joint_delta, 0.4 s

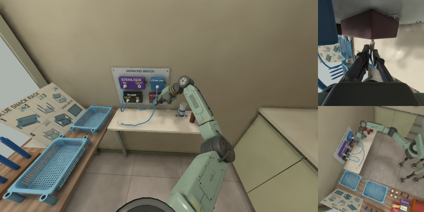R joints 66 74 -60 78 103 -86 30, 819 -170 124, 36 62 -70, -20 -68 -71, 9. Torso joints 525. Base. Head -16 38. Camera 235 -23 565, 76 -22 -61, -28 -96 0

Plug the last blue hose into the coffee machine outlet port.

R500497504502496499500491 B502500500
